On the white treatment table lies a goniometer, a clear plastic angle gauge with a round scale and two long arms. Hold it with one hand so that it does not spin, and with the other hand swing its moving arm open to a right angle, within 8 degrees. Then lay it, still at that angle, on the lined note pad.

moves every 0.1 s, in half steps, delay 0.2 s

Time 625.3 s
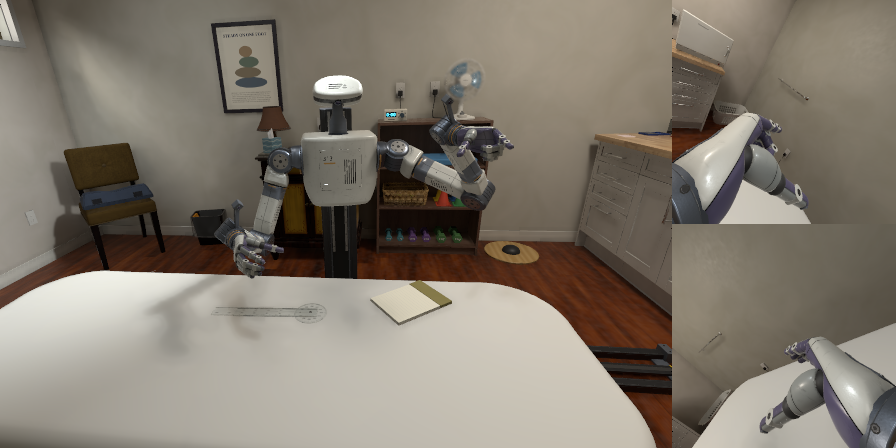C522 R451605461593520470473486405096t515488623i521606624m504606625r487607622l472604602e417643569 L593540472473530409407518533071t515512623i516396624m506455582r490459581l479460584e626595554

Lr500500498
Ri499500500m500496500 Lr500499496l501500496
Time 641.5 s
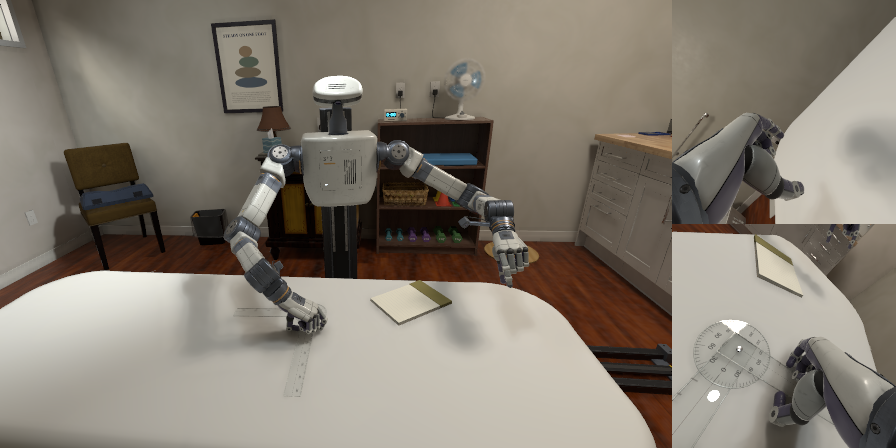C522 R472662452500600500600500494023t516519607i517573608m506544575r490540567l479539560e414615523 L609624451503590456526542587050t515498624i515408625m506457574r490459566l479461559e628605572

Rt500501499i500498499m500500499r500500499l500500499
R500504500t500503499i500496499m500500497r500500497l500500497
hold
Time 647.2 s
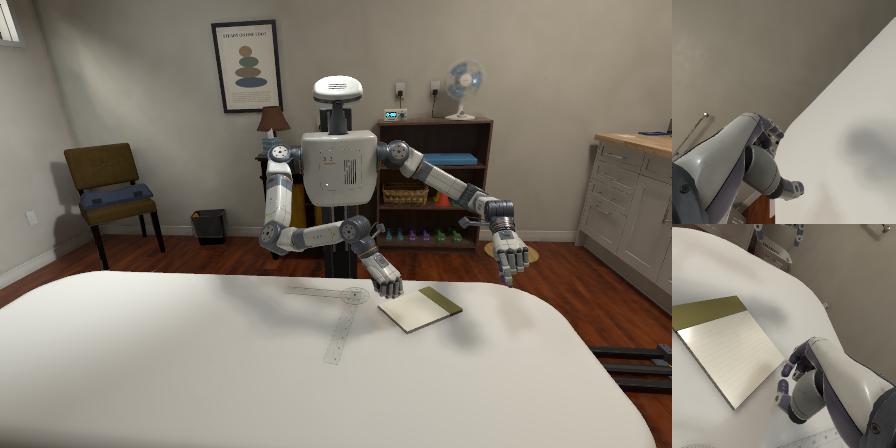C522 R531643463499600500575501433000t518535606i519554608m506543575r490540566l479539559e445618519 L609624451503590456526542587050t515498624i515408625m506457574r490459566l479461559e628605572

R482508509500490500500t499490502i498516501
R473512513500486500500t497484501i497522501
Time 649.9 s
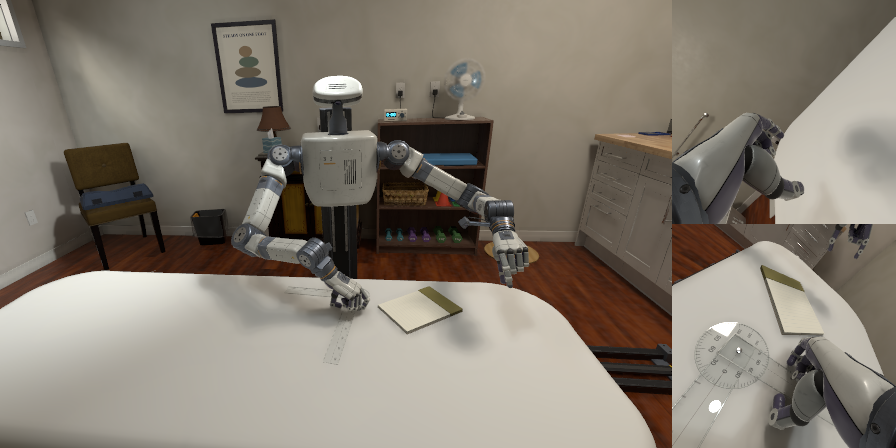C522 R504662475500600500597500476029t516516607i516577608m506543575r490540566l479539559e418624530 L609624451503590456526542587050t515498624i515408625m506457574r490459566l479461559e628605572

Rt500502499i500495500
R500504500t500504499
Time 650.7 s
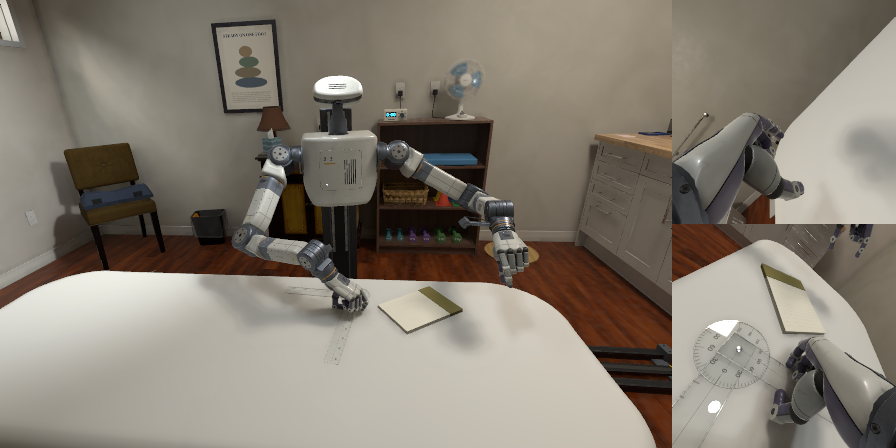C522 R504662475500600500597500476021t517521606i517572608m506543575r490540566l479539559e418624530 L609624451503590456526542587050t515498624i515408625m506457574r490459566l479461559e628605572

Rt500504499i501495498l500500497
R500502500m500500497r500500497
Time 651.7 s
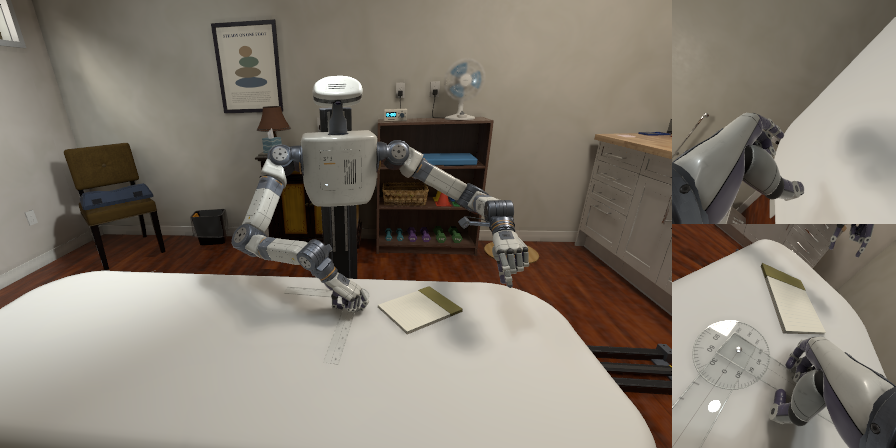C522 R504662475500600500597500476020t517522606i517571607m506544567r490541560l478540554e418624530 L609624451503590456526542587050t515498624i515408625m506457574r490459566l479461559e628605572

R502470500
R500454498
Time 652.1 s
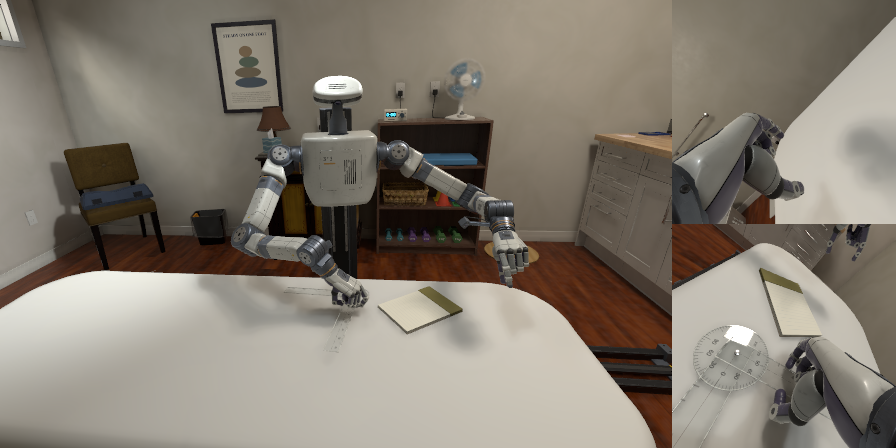C522 R504658475500600500597500475020t517522607i517571607m506544566r490542558l478540553e418623529 L609624451503590456526542587050t515498624i515408625m506457574r490459566l479461559e628605572

R500434502
R500452500
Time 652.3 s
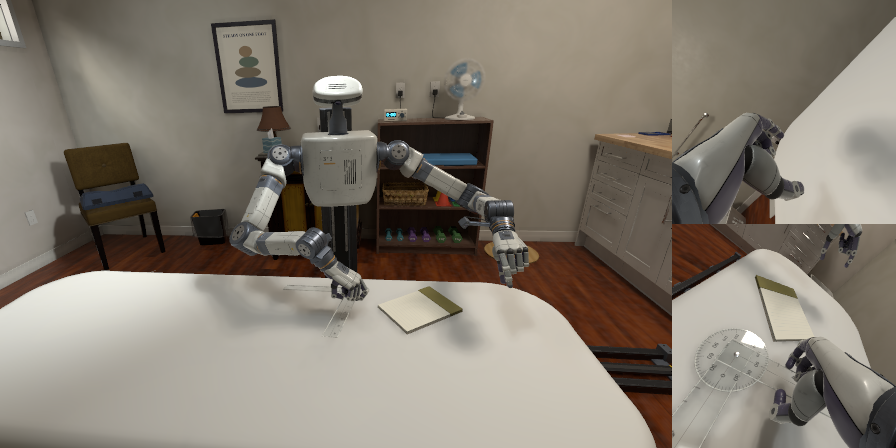C522 R504651475500600500597500475020t517522607i517571607m506544566r490542558l478540553e417621528 L609624451503590456526542587050t515498624i515408625m506457574r490459566l479461559e628605572

R500476498t500504499m500500498r500501499l500501499
hold
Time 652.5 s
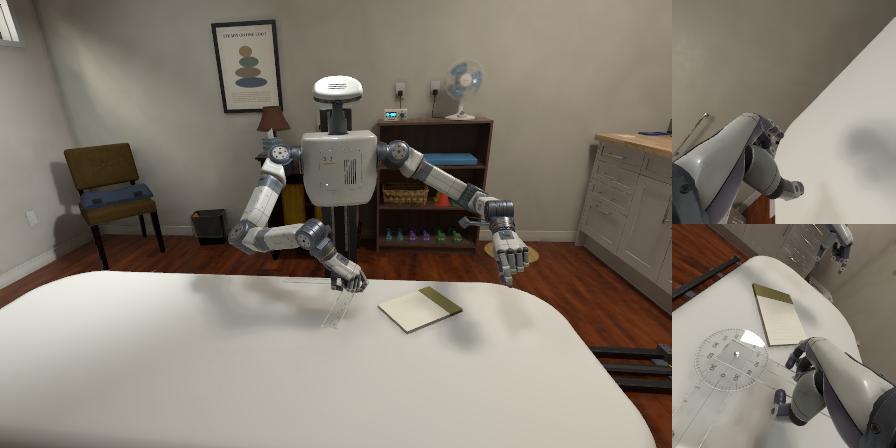C522 R504644475500600500597500476020t517522607i517571607m506544566r490542558l478540553e417619526 L609624451503590456526542587050t515498624i515408625m506457574r490459566l479461559e628605572

hold
R504500500t500504498m500501498r499501498l500501498
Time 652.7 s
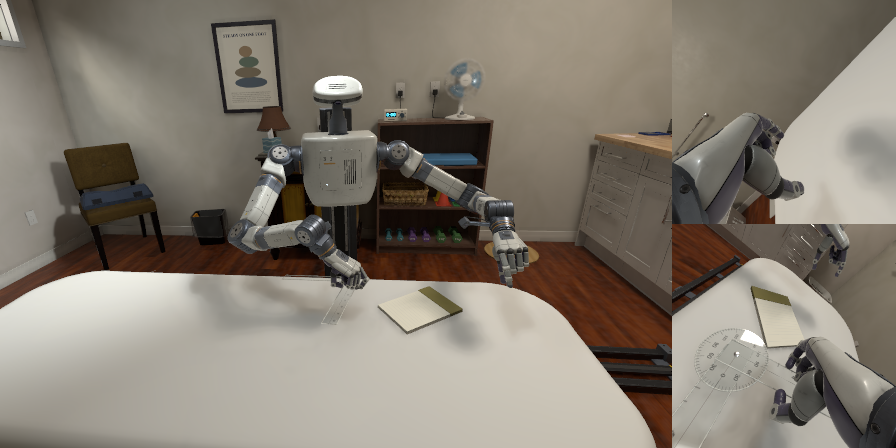C522 R504643475500600500597500476021t517522607i517571607m506544565r490542558l478541553e417618525 L609624451503590456526542587050t515498624i515408625m506457574r490459566l479461559e628605572

R516500497500506500500
R532500493500514500500
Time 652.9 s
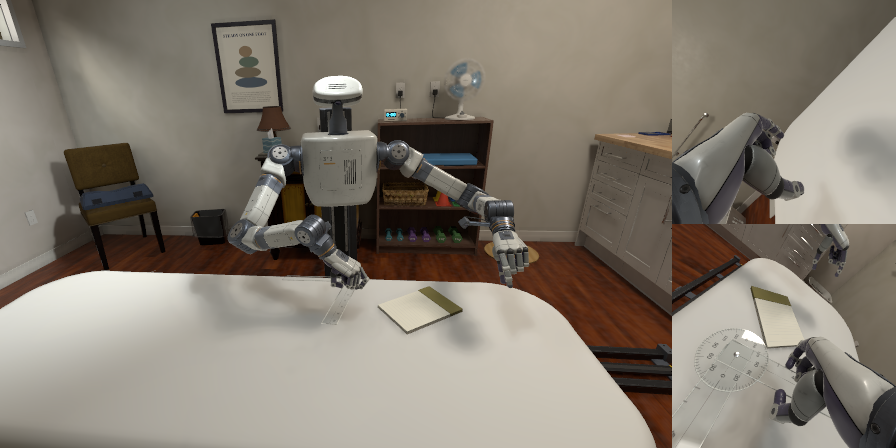C522 R504643475500600500597500476021t516522607i517571607m506544564r490543557l478541552e417617525 L609624451503590456526542587050t515498624i515408625m506457574r490459566l479461559e628605572

R549500488500520500500
R561500485500524500500
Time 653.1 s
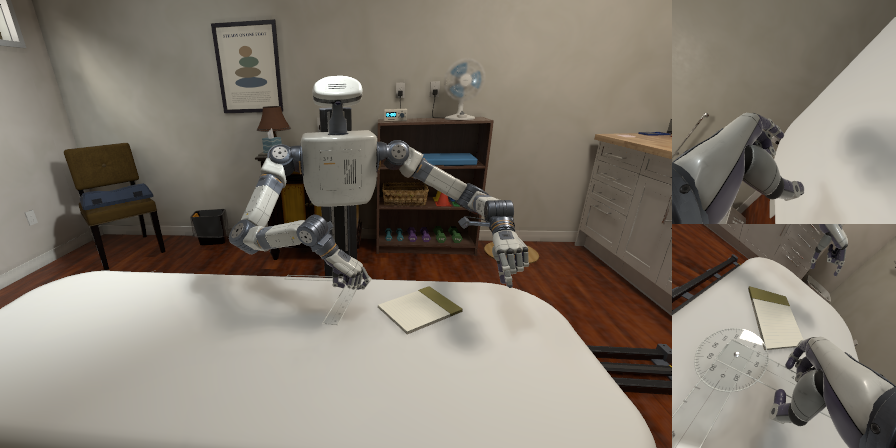C522 R506643475500600500596500473021t516522607i517571607m506545563r490543556l478542551e418618524 L609624451503590456526542587050t515498624i515408625m506457574r490459566l479461559e628605572

R571500483500528500500
R575500483500530500500
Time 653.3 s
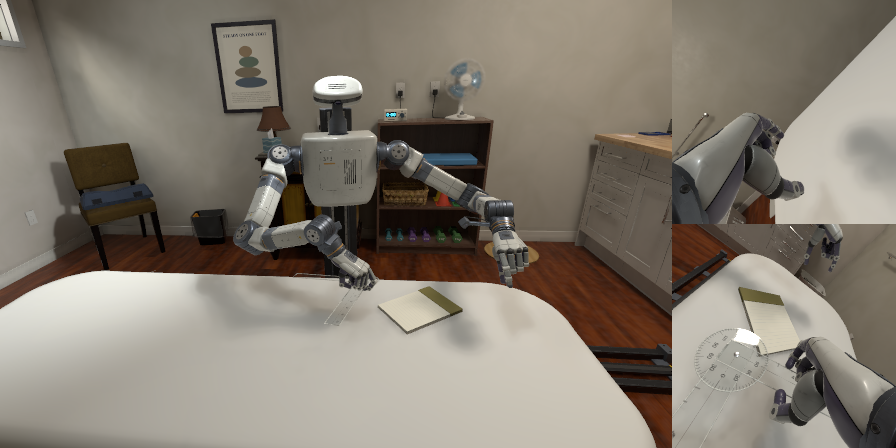C522 R512643473500600500594500465021t516522607i517571607m506545563r489543556l478542551e422618523 L609624451503590456526542587050t515498624i515408625m506457574r490459566l479461559e628605572

R577498481500530500500
R577498481498530502500
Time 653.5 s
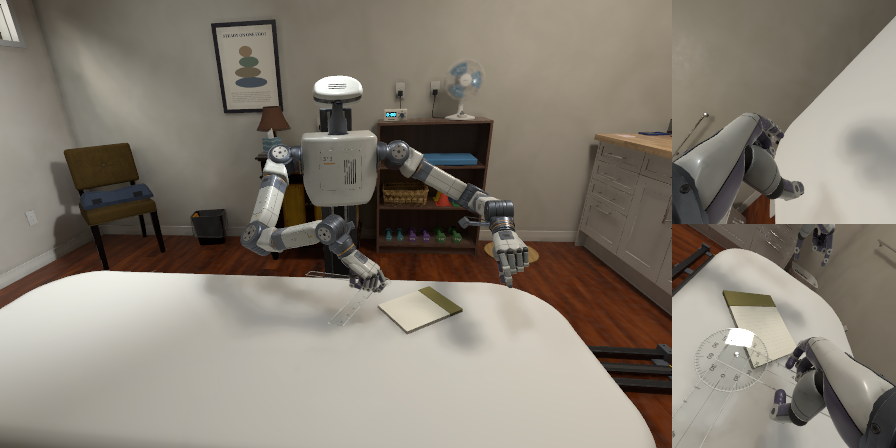C522 R520643471500600501589500455021t516522607i517571607m506545563r489543556l478542551e429619522 L609624451503590456526542587050t515498624i515408625m506457574r490459566l479461559e628605572

R577500481498530502500
R577500483498532500500
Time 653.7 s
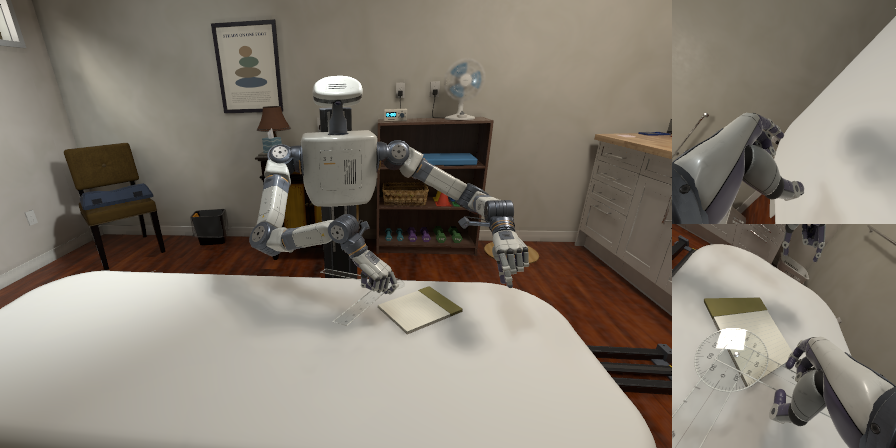C522 R528643469500600501584500446021t516522607i517571607m506545563r489543556l478542551e437618520 L609624451503590456526542587050t515498624i515408625m506457574r490459566l479461559e628605572

R577500483500532500500e576482493
R577500483500530500500e571464483
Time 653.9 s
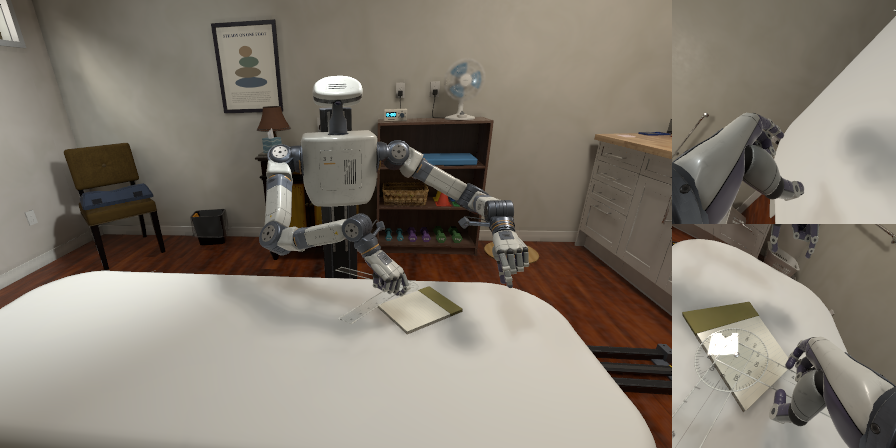C522 R536643467500600501577501437021t516522607i517571607m506545563r489543556l478542551e445618519 L609624451503590456526542587050t515498624i515408625m506457574r490459566l479461559e628605572

R577502481498530500500e565452479
R573508481498530500500e567446483
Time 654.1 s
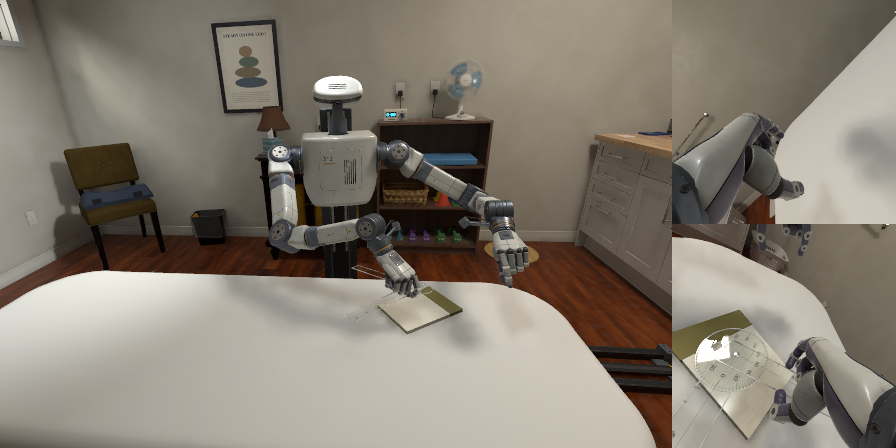C522 R544643465500600501569501428021t516522607i517571607m506545563r489543556l478542551e454616518 L609624451503590456526542587050t515498624i515408625m506457574r490459566l479461559e628605572

R567516485498526500500e565448489
R557526486500518500500e556454494
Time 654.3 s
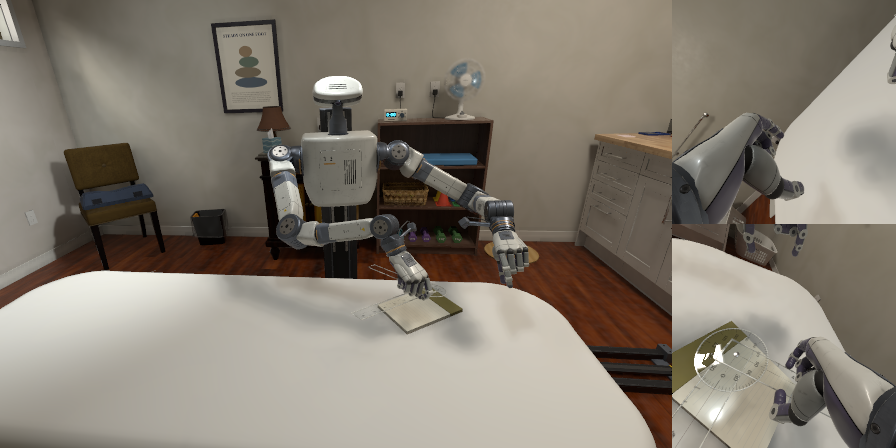C522 R552643463500600500561500421021t516522607i517571607m506545563r489543556l478542551e461611516 L609624451503590456526542587050t515498624i515408625m506457574r490459566l479461559e628605572

R534534491500510500500e534468495
R514532495e514484497
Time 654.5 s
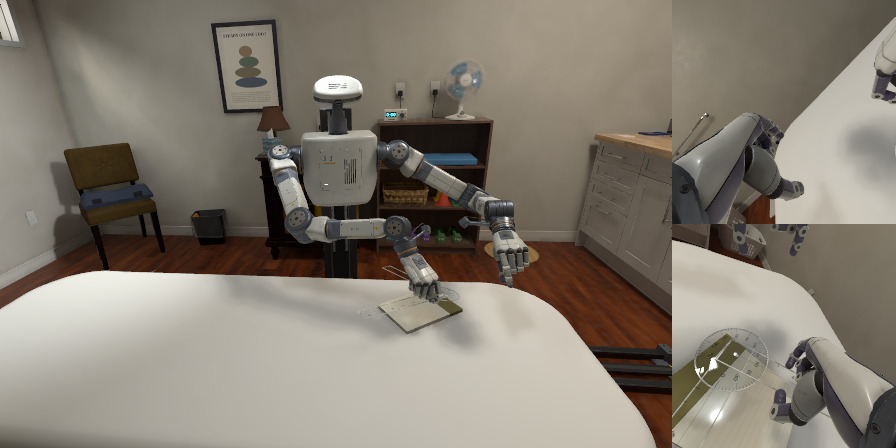C522 R559645462500600500554500416021t516522607i517571607m506545563r489543556l478542551e468605515 L609624451503590456526542587050t515498624i515408625m506457574r490459566l479461559e628605572

R502520498e500494498
hold
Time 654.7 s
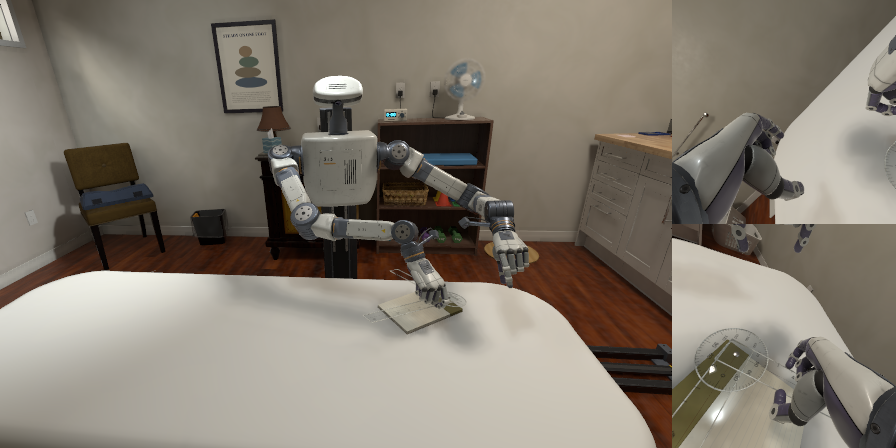C522 R563649461499600500551501414021t516522607i517571607m506545563r489543556l478542551e473601514 L609624451503590456526542587050t515498624i515408625m506457574r490459566l479461559e628605572

hold
hold
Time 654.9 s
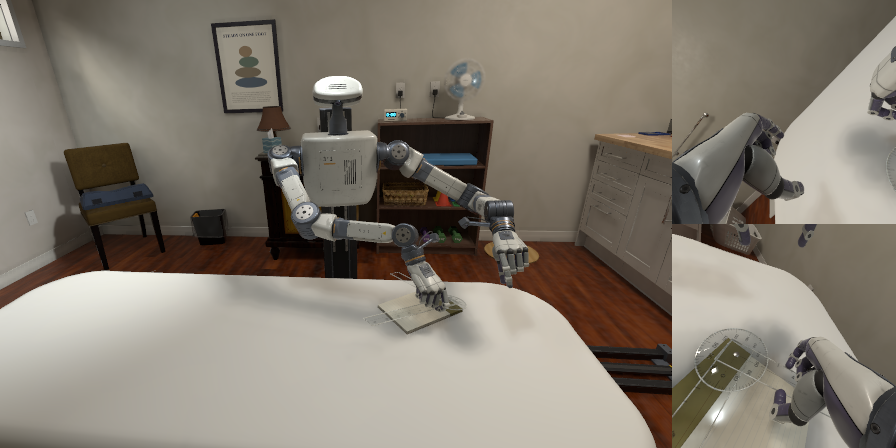C522 R563651461500600500551500414021t516522607i517571607m506545563r489543556l478542551e473600514 L609624451503590456526542587050t515498624i515408625m506457574r490459566l479461559e628605572

R496514504e492500498
R494528506500500498500e488500495
R494532504e492496494
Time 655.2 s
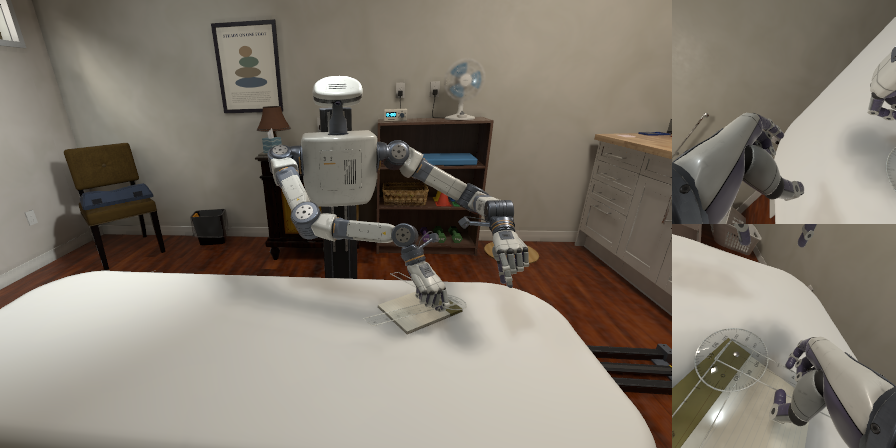C522 R563651461500600500551500414021t516522607i517571607m506545563r489543556l478542551e473600514 L609624451503590456526542587050t515498624i515408625m506457574r490459566l479461559e628605572

R498532502e498492496
R500528500e504496498
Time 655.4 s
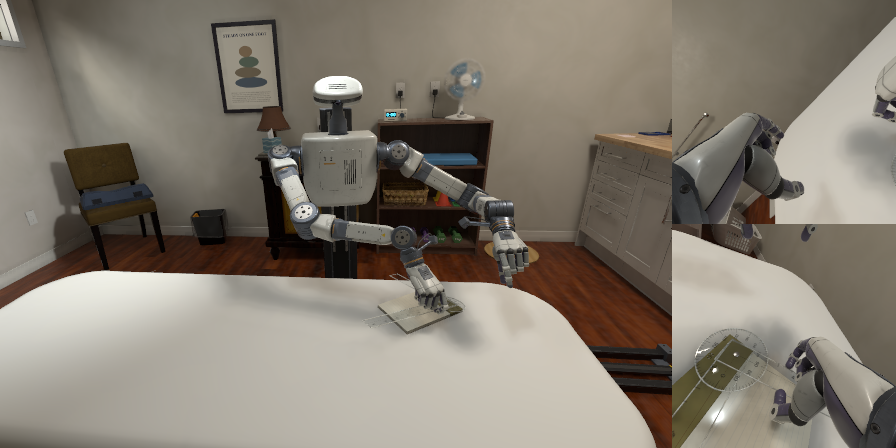C522 R562654461500600500551500414021t516522607i517571607m506545563r489543556l478542551e472600514 L609624451503590456526542587050t515498624i515408625m506457574r490459566l479461559e628605572

R500518500i500496499m500499501r500500501l501499501
R500510500
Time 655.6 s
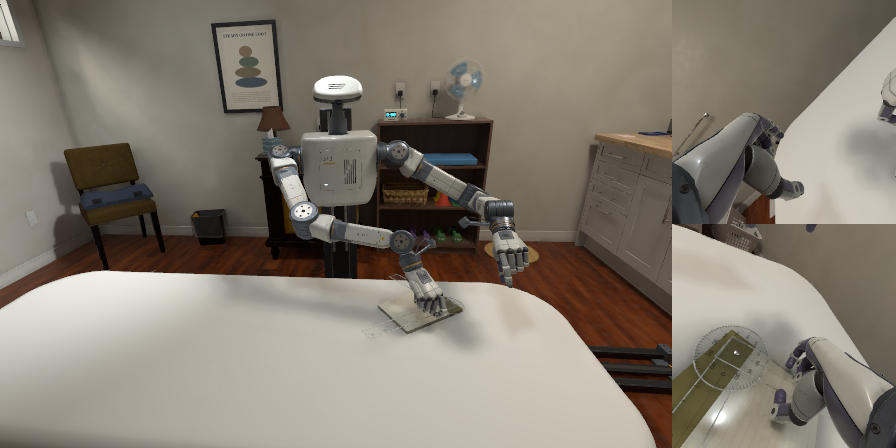C522 R562657462501600500551500414021t516522607i517571607m506545563r489543556l478542551e471600513 L609624451503590456526542587050t515498624i515408625m506457574r490459566l479461559e628605572

hold
Rt501503499m500500502r500499501l501500501
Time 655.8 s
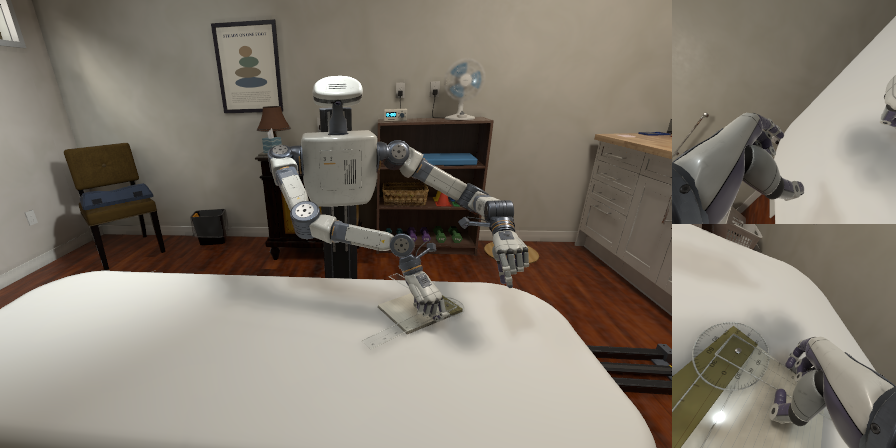C522 R562659462501600500551500414021t516522606i517571608m506545563r489543556l478542551e472600513 L609624451503590456526542587050t515498624i515408625m506457574r490459566l479461559e628605572

hold
Rt501502499i501497499m500500501
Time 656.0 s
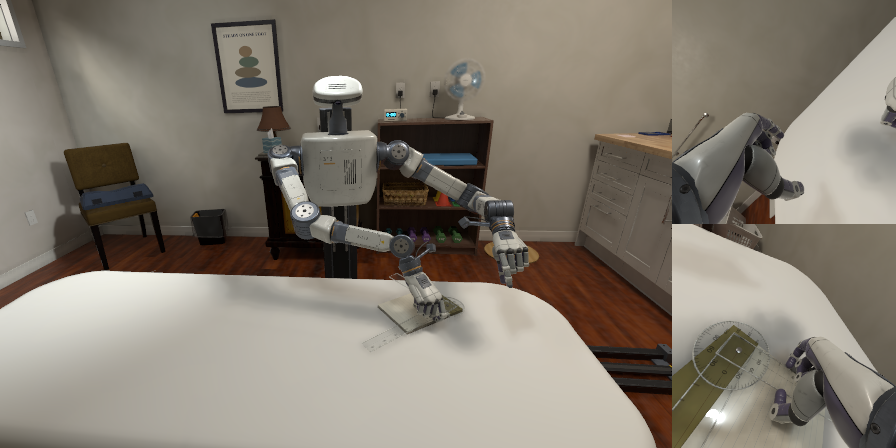C522 R562660462501600500551500414021t516522606i517572608m506545564r490543557l479541552e472600513 L609624451503590456526542587050t515498624i515408625m506457574r490459566l479461559e628605572

Rt500501500i500499500m500500499r500501500l500500499
Rt500499500i500501500r500501499
Rt499496500i499503500
Rt498495501i499505500
Rt499495501i499506500m500499504r500499502l500500503
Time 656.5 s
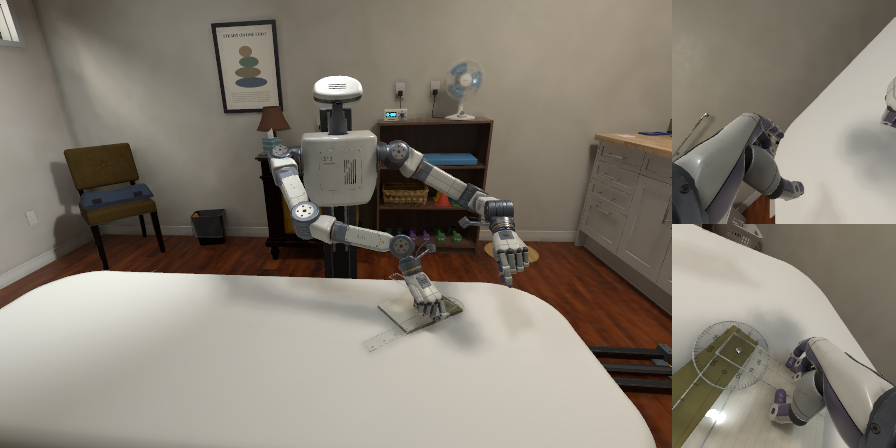C522 R562660462501600500551500414021t516522606i517572608m506545564r490543557l478541552e472600513 L609624451503590456526542587050t515498624i515408625m506457574r490459566l479461559e628605572

Ri499505500m500500506r500497504l500499503
Ri500502500m500500506r500498504l501497504
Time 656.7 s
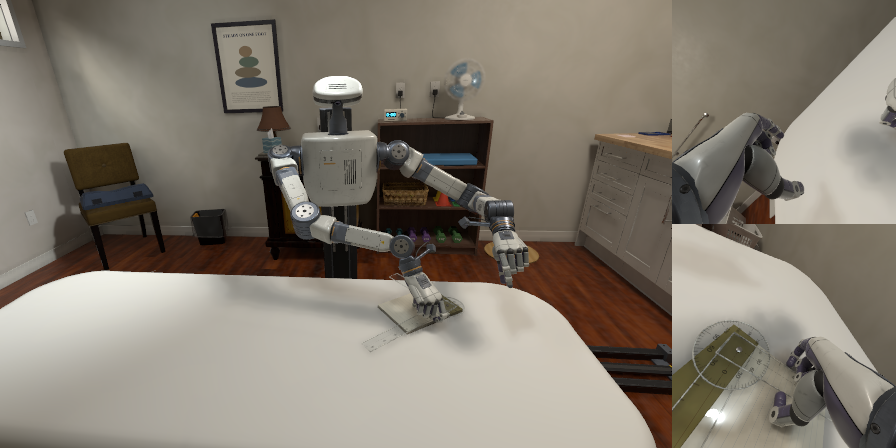C522 R562660462501600500551500414026t515518607i516575607m506545564r490543557l478541551e472600513 L609624451503590456526542587050t515498624i515408625m506457574r490459566l479461559e628605572

R500494500t501499500m500500506r500497504l501498505
R498466500t500499500r500498503
